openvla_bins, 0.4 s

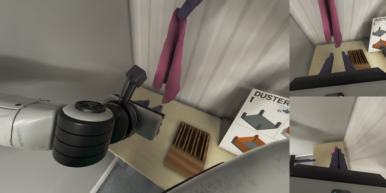R 111 -239 338, -43 27 86, 73 -46 51, 2. L 26 33 384, 38 -4 92, 87 34 -35, 36. Base. Head -22 46. Camera 581, 0 -69 -72

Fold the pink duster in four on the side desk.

136 111 106 147 94 110 0 140 114 125 152 141 125 72 128 128 128 128 128
